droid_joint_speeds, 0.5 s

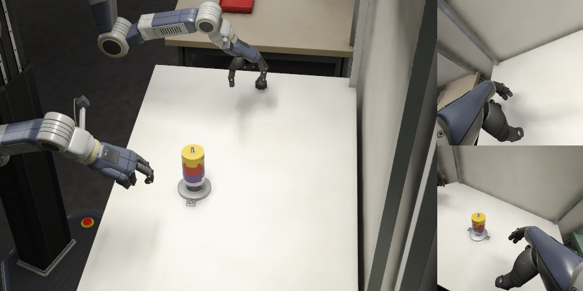R joints 63 21 -52 108 48 -89 -10, 439 -193 200, -11 31 -95, 94 35 0, 84, tips 15 -2 124, 24 96 125, 7 96 126, -10 40 66, -21 40 59. L joints 53 14 -39 97 -4 -76 31, 475 368 109, 1 -10 -99, -73 -68 6, 71, tips 15 -4 124, 24 -89 126, 6 -89 125, -10 -40 66, -21 -39 59. Torso joints 740. Base. Camera 1199 -1140 1357, -36 65 -67, 88 47 -1

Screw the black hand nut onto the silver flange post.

[0.00, 0.00, 0.00, 0.00, 0.00, 0.00, 0.00, 0.13, 0.000, 0.000, 0.000, 0.000, 0.000, 0.000, 0.000, 0.000, 0.000, 0.000, 0.000, 0.000, 0.000, 0.000, 0.000, -0.03, 0.20, 0.16, -0.38, -0.31, 0.02, 0.50, 0.26, 0.000, 0.000, 0.000, 0.000, 0.000, 0.000, 0.000, 0.000, 0.000, 0.000, 0.000, 0.000, 0.000, 0.000, 0.000, 0.000, 0.000, 0.000, 0.000]
